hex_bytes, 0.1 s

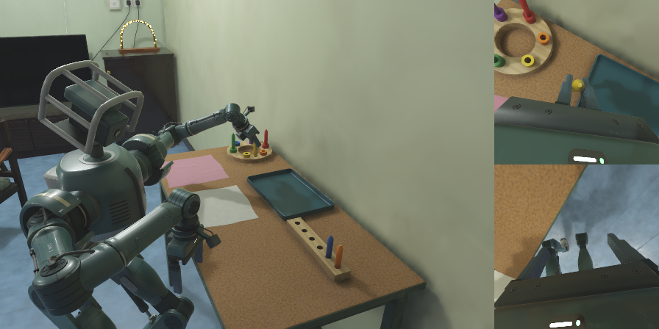R -142 685 782, 0 100 0, -32 0 -95, 110. L 49 656 1587, 49 79 37, 60 0 -80, 17. Base. Camera 1613, 0 43 90, 100 -1 0

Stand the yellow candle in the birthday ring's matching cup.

8008008008008008000008606AF84A84C8007B2E62800800800
